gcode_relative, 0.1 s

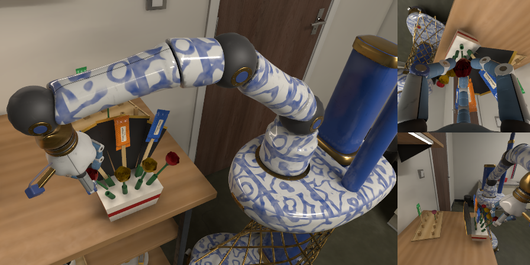R 585 -69 228, -29 -27 -92, 8 -96 26, 30, tips 0 -24 145, 20 11 145, -20 11 145. Base. Camera 663 442 762, -44 -65 -62, -87 47 12

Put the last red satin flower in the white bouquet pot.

G91 G1 X-0.1 Y-1.0 Z-2.5 A0.0 B0.0 C0.0 S15.3
